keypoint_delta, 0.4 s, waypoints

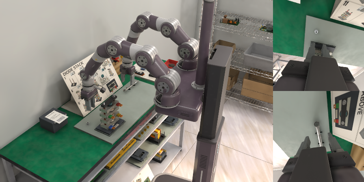R -62 1246 2003, -1 100 0, -83 0 56, 63. L -265 1185 1633, 1 100 0, 50 0 86, 25. Base. Camera 1324, 0 55 83, 100 0 0

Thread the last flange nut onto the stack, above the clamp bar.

R500500500500500500500500500 L476555496463501505535500497 B500500500
